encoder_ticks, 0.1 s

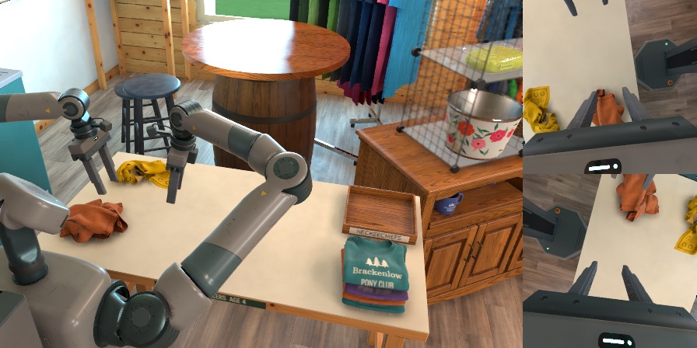R joints 121 35 -95 104 -57 85 -29, 532 -97 229, -2 21 -98, 99 15 2, 59. L joints 126 36 -100 108 -56 81 -21, 517 107 229, 1 -21 -98, -100 1 -2, 60. Torso joints 527. Base. Camera -510 -602 1045, 81 19 -55, 24 -97 2
3429,2442,964,3231,1399,3014,1716,59,3482,2459,912,3280,1412,2967,1813,60,527,0,0,2048

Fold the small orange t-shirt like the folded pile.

3428,2443,964,3231,1399,3013,1714,59,3482,2457,911,3278,1412,2967,1813,60,527,0,11,2048
